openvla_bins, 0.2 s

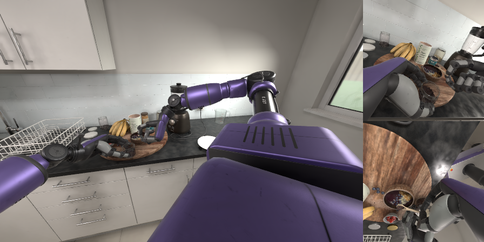R -288 95 813, -97 23 5, 24 97 7, 0, tips 29 71 195, 33 93 198, 12 79 110, -17 75 98, -39 74 89. L -361 186 789, 77 39 51, 36 39 -85, 74, tips 26 -30 218, 41 -132 220, 11 -129 219, -17 -75 98, -39 -74 89. Camera 569, 1 -91 -41

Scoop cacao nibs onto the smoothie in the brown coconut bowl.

129 124 141 116 136 135 0 128 128 128 128 128 128 128 128 128 128 128 128 128 128 128 128 128 128 128 128 128 90 128 128 128 128 128 128 128 128 128 128 128 128 128 128 128
